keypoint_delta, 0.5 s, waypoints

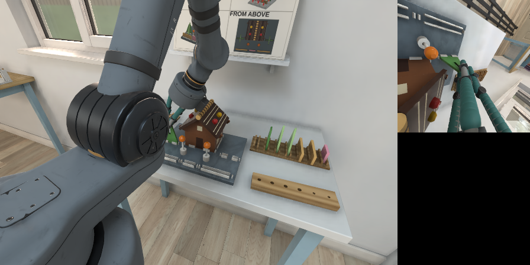R -112 342 546, -48 85 20, -72 -26 -64, 16. Base. Camera 1248, 1 56 83, 100 -1 0

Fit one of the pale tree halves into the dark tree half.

R577381488533513494530520482 B500500500
